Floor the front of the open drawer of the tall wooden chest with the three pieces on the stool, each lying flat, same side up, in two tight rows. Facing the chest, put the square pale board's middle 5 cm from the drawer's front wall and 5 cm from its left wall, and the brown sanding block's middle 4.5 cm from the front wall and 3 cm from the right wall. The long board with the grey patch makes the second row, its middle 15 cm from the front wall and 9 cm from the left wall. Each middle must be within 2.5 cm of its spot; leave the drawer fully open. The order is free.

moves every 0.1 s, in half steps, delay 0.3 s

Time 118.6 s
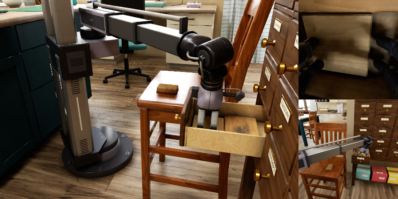C525 R547599418507597524474525407076t518453647i518546647m482546647r482454647e530540425

R507500526
R507500521
R506500515502500499500
R503500510
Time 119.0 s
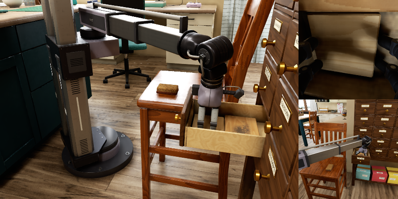C525 R548599423507597524474525407079t518453647i518548647m482548647r482453647e531540429

hold
hold
hold
R500496500
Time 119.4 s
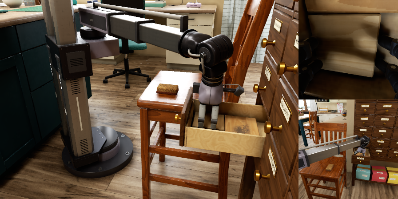C525 R549599426507597525474526407080t518452647i518548647m482548647r482453647e531540432

R500484500e500482500
R500466500e500468500
R500452500e499458498
R500444500e500454496
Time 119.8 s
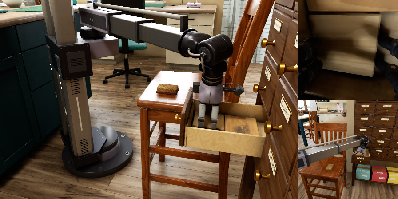C525 R549598426507597525474526407080t518452647i518548647m482548647r482453647e531539432

R500444500e500454496
R500450500e500456500
R500462500e500460504
R500480500e500478504
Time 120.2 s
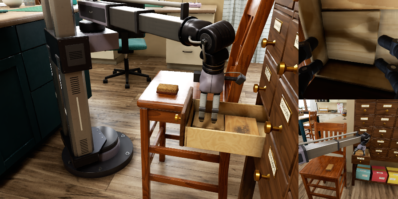C525 R549589426507596526474527407080t518452647i518548647m482548647r482452647e531531432

hold
hold
hold
hold
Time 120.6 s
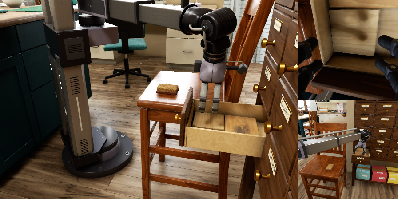C525 R549582426507597525474526407080t518452647i518548647m482548647r482452647e531523432

R511502526498500501500
R524502558494500501500
R529504593492500502500
R527504615490500503500
R510504626490500503500
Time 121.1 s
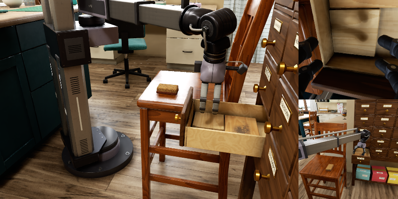C525 R550583428507597525474526407080t518452647i518548647m482548647r482452647e532523434

R490504627490500503500
R468502623490500503500
R451502618490500503500
R438502610490500503500
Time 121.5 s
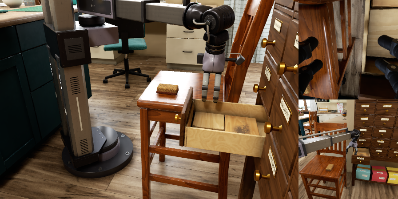C525 R555584447505598519473519406080t518452647i518548647m482548647r482452647e536523460

R431504604490500503500
R427502602492500502500
R424502601492500502500
R429500596492500502500
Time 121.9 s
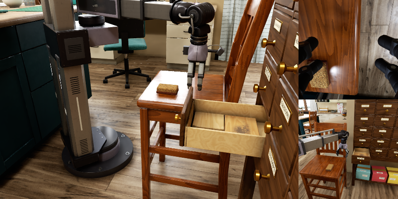C525 R545584476503599510473510404080t518452647i518548647m482548647r482452647e527523489

R438500584492500502500
R455500564495500503500
R472500542496500502500
R486502521
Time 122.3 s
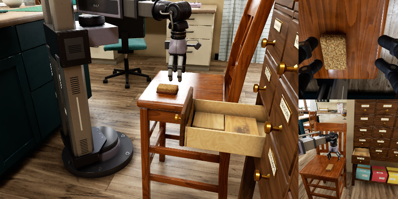C525 R529585498501600503473503404080t518452647i518548647m482548647r482452647e511523514

hold
hold
hold
hold
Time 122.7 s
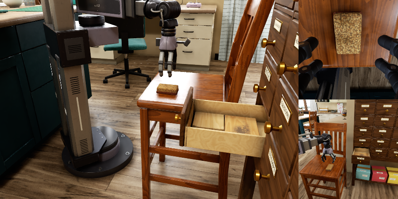C525 R522585508500600500473500404080t518452647i518548647m482548647r482452647e504523526

R500508500e501508502
R500524500e501524502
R500542500e501538502
R500554500e501546502
R500560500e501546502
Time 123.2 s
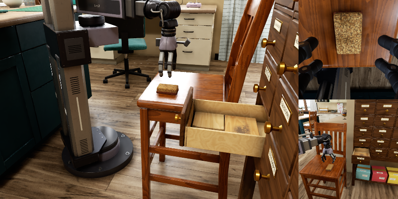C525 R522585508500600500473500404080t518452647i518548647m482548647r482452647e505524526

R500558500e501544502
R500556500e501544502
R500546500e501544502
R500530500e501530502
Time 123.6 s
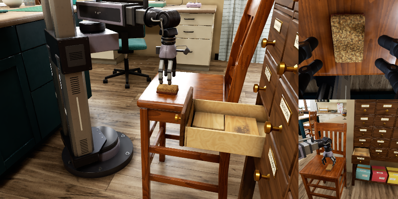C525 R522594508500600500473500404080t518452647i518548647m482548647r482452647e505533526

hold
hold
hold
hold
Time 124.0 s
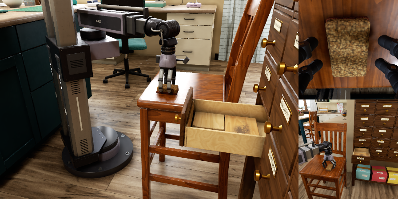C525 R522603508500600500473500404080t518452647i518548647m482548647r482452647e505542526

Rt500501500i500499500m500499500r500501500
Rt500507500i500493500m500493500r500506500
Rt500512500i500488500m500488500r500512500
Ri500488500m500488500r500512500
Rt500510500i500490500m500490500r500511500
Rt500505499i500492499m500492499r500508499
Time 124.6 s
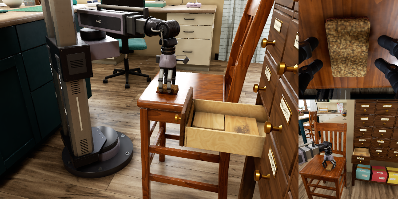C525 R522603508500600500473500404076t518454647i518547647m482547647r482454647e505542526

Rt500515497i500479495m500478495r500521495
Rt500521494i500469491m500469491r500530491
Rt500519495i500473492m500472492r500527492
Rt500516496i500477494m500477494r500524494
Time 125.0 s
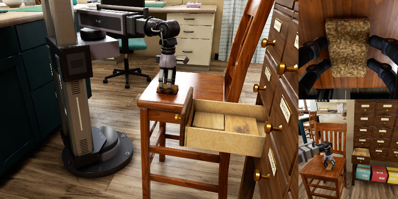C525 R522603508500600500473500404054t518465647i518535647m482535647r482465647e505542526

Rt500514497i500480495m500480495r500520495
Rt500512497i500483496m500483496r500518496
Rt500511498i500484497m500484497r500517497
Rt500510498i500485497m500485497r500516497
R500494500r500515497
R500482500e501482502
R500464500m500485497e501468502
R500450500e501458502
R500440500e501454502
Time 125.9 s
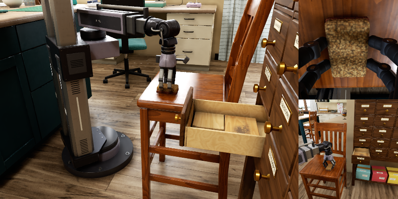C525 R522602508500600500473500404051t518466646i518533646m482533646r482466646e505541526

R500440500e501456502
R500444500e501456502
R500444500e500456500
R500446500e500456500
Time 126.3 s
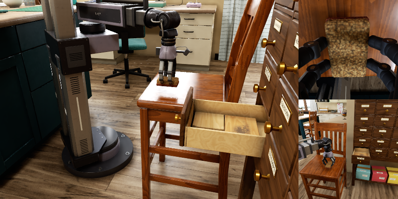C525 R522594508500600500473500404051t518466646i518533646m482533646r482466646e505533526

R500456500e500456500
R500472500e501472502
hold
hold
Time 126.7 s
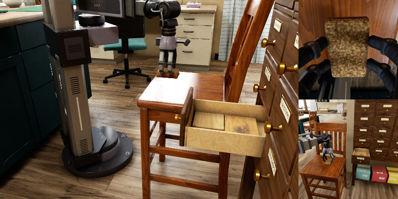C525 R522583508500600500473500404051t518466646i518533646m482533646r482466646e505523526

hold
hold
R517500484498500501500
R538500464496500502500
R559500444496500502500
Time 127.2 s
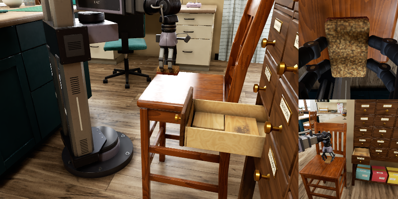C525 R522581508500600500473500404051t518466646i518533646m482533646r482466646e505519526

R568500432496500500500
R568500423494498501500
R565500421494498501500
R560500416494500501500
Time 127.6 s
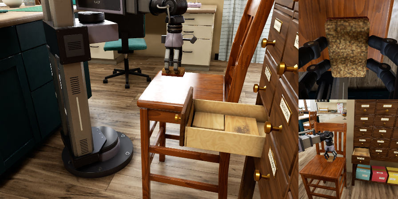C525 R529581501499600498473498404051t518466646i518533646m482533646r482466646e512519520

R555500412494500501500
R550500410494500501500
R545500404494500501500
R534498401494500501500
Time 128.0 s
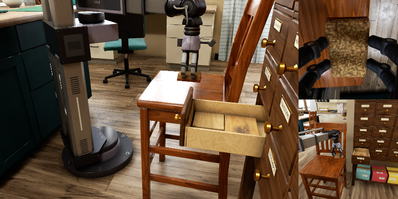C525 R543581484498600494473494404051t518466646i518533646m482533646r482466646e527519505

R524498399494500501500
R515498399494500501500
R506498395494500501500
R495498396495500503500
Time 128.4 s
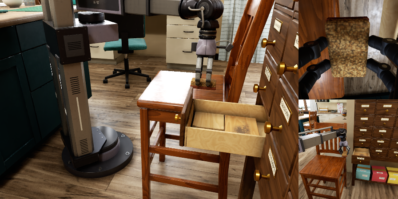C525 R553581463497599490473490404051t518466646i518533646m482533646r482466646e537519487

R485498399495500503500
R477498401494500501500
R471498402494500501500
R468498413494500501500
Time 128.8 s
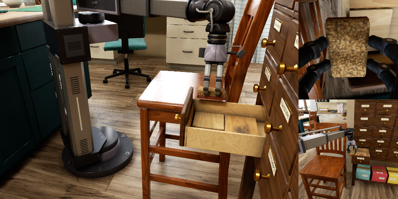C525 R554580444496599487473486405051t518466646i518533646m482533646r482466646e540519468

R467498425494500501500
R473498444
R479498459496500502500
R491498482
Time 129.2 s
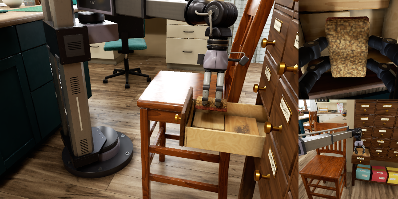C525 R548580420495598482474482405051t518466646i518533646m482533646r482466646e537519451

hold
R500500500
hold
hold
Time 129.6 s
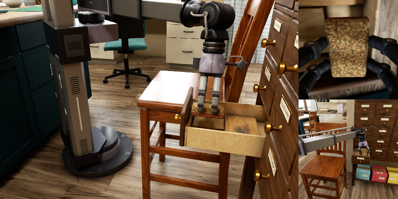C525 R544580411494598480474479406051t518466646i518533646m482533646r482466646e533519444

R500510500e498510501
R500526500e498526501
R500542500e497538499
R500554500e499546498
R500558500e498544496
R500558500e498546496
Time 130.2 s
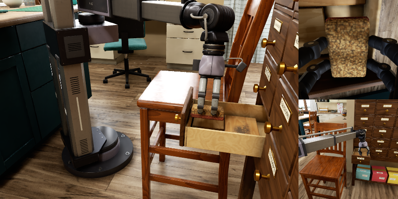C525 R544582411494598480474479406051t518466646i518533646m482533646r482466646e533522444

R500552500e498546501
R500538500e500540504
R500520500e500520504
hold
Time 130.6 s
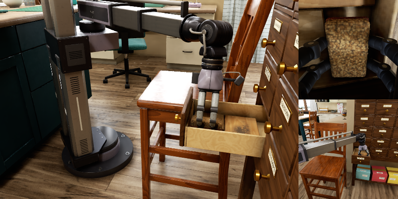C525 R544592411494598481474480406051t518466646i518533646m482533646r482466646e533532443

hold
R500502500
hold
hold
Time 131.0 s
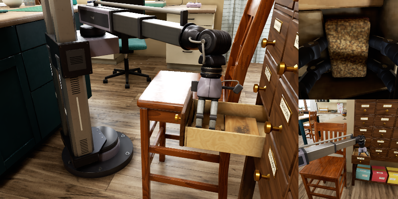C525 R543597411494598480474479406051t518467646i518534646m482534646r482467646e533537444

hold
Rt500507499i500487498m500487498r500511498
Rt500502500i500496500m500496500r500504500
Rt500499500i500501500m500501500r500499500
Rt500498500r500498500
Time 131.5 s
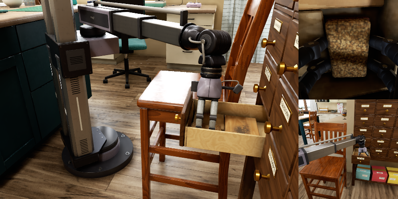C525 R543597411494598481474480406050t518467646i518534646m482534646r482467646e533537444

Rt500497500i500501499m500501499r500497500
Rt500496501i500501500m500501500r500496501
Rt500496501i500501500m500501500r500496501
Rt500495501r500495501
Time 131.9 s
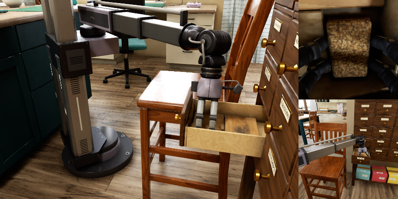C525 R543597411494598481474480406054t518467645i518537647m482537647r482467646e533537444

Rt500494501r500494501
hold
Rt500493501r500493501
Rt500493501r500492501
R501500502496500502500t500492501
R503494505484500504500t500492501r500492501
R504486512474500507500t500498502i500497500m500497500r500499502
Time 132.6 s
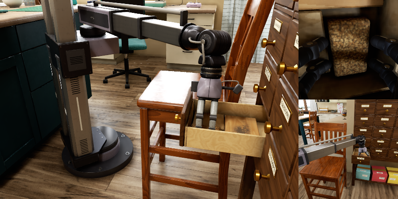C525 R543597411494598480474480406056t518466645i518538647m482538647r482466646e533537444

R505488518479500507500t500507501i500492500m500492500r500508501
R505492518t500512500i500488500m500488500r500512500
R505496513t500512500i500488500m500488500r500512500
R503498510t500506499i500491498m500491498r500509498
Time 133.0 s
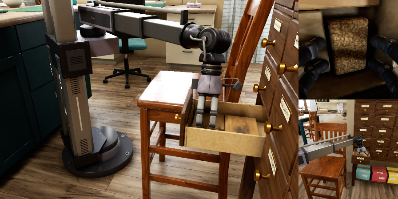C525 R544596412491595469474468409058t518462647i518537647m482537647r482463647e534537450

Rt500516495i500477492m500477492r500524492
R501500502t500501500i500499500m500499500r500502500
Rt500508498i500490498m500490498r500510497
Rt500494503i500509504m500509504r500490504
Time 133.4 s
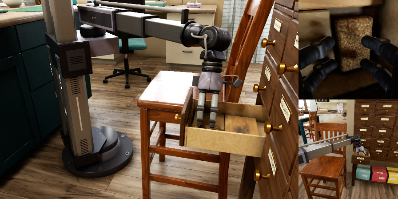C525 R544595414490594467475466409034t518475647i518525646m482525646r482475647e535537455

hold
R500506500e499506503
R500512500e499512503
R500512500m500501500e499512503
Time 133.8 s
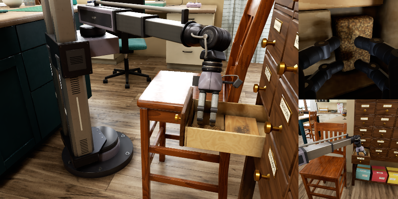C525 R545595415490594467475466409021t518481646i518518645m482518645r482483645e536537455

hold
hold
Rt500499500
hold
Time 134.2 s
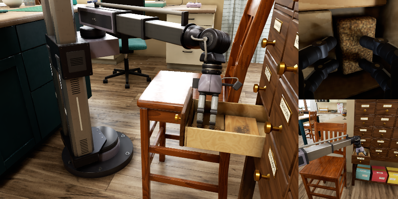C525 R545597415490594467475466409029t518478647i518523647m482523647r482477647e536539455

hold
R498500492t500497500i500502500m500502500r500498500
R497500486
R494500480t500497500
R494500480
R494500480
R495500482t500501500
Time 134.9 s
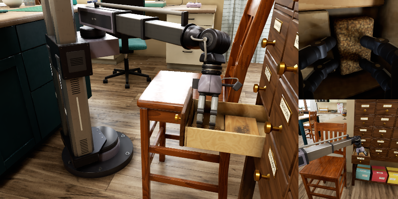C525 R544597413491594467475466409032t518476646i518524647m482524647r482476647e535539454

R495500487
R498500492
hold
hold
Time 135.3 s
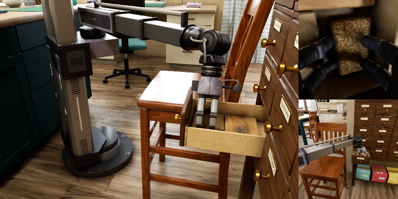C525 R543597409490594467475466409035t518474647i518525647m482525647r482475647e534539450

hold
R500496500
R500486500e499486503
R500470500e499470503
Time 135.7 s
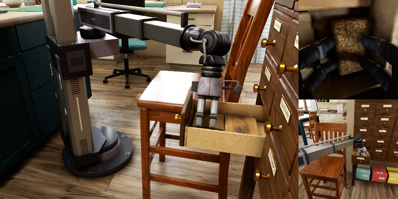C525 R543597408490594467475466409034t518475647i518525647m482525647r482475647e534539449

R500456500e500460504
R500444500e499454507
R500442500e500454509
R500442500e499456507
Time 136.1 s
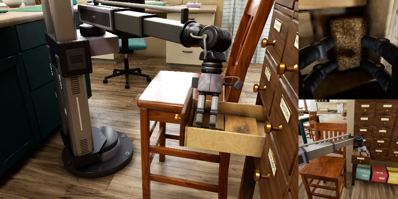C525 R543593408490594467475466409034t518475647i518525647m482525647r482475647e534536449

R500442500e500454504
R500446500e499456503
R500446500e499456503
R500446500e498456501
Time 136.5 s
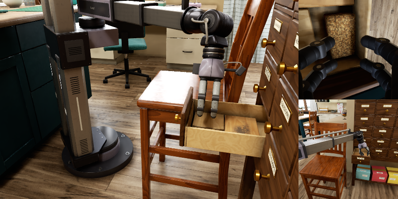C525 R543582408490593466475464410034t518475647i518525647m482525647r482475647e535526450

R500452500e497456499
R500466500e497464495
hold
hold
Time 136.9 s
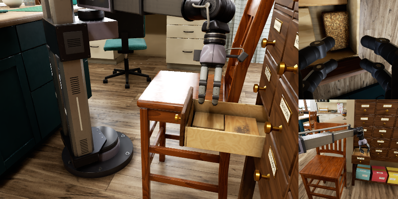C525 R543572408490594466475465410034t518475647i518525647m482525647r482475647e535516450

hold
hold
R474504502505500497500t500499500i500501500m500501500r500499500
R447510507515500494500t500493500i500507500m500507500r500493500
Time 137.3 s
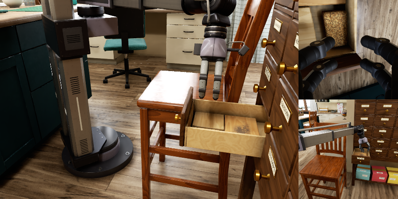C525 R543569408490594467475466409034t518475647i518525647m482525647r482475647e534511449

R420514511524500494500t500488500i500512500m500512500r500488500
R409514512529500494500t500484500i500516500m500516500r500483500
R401512514529500491500t500483500i500518500m500518500r500482500
R404508515529500491500t500482500i500519500m500519500r500481500
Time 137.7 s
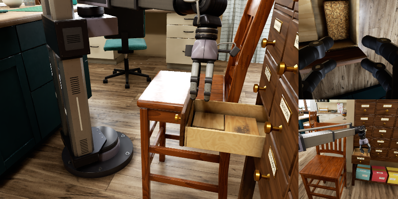C525 R535571410493596474474473407041t518471647i518528647m482528647r482472647e528511447

R424504511524500494500t500482500i500519500m500519500r500481500
R453502505514500497500t500481500i500519500m500519500r500481500
R477500503508500498500t500483499i500519499m500519499r500481499
R492500502t500486500i500516499m500516499r500484499
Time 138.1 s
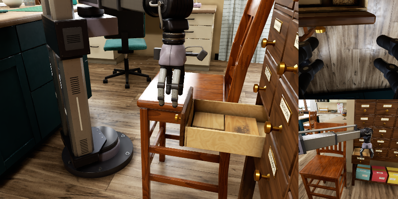C525 R515573413499600495473495404083t518450647i518549647m482549647r482451647e507511440

hold
Rt500496500
hold
hold
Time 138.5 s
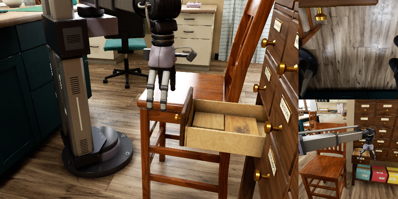C525 R511573414500600500473500404126t518429647i518572647m482572646r482428647e500511437

hold
hold
hold
hold
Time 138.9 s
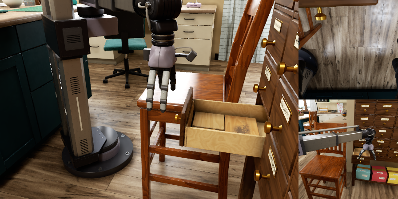C525 R511573414500600500473500404126t518426646i518574646m482574646r482426647e500511437

hold
hold
hold
hold
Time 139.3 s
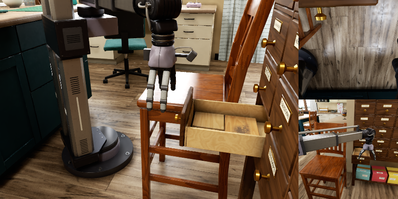C525 R511573414500600500473500404126t518426646i518574646m482574646r482426647e500511437

hold
hold
hold
hold
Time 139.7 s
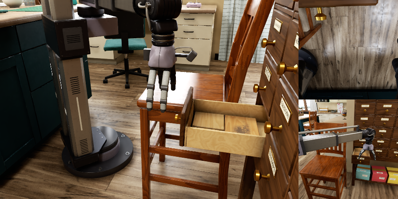C525 R511573414500600500473500404126t518426646i518574646m482574646r482426647e500511437

done
